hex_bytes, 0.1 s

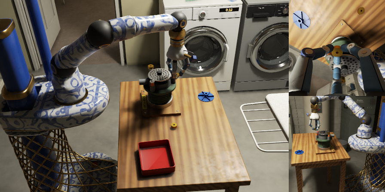R 109 785 1182, 0 100 0, -98 0 -22, 20, tips 0 -17 146, 15 9 146, -16 10 147. Base. Camera 1784, -3 61 79, 100 4 0

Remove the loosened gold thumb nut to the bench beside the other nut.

8AA7DB8907F97FDA86F7980D8197F47E77F47F480D7F37E6800800800
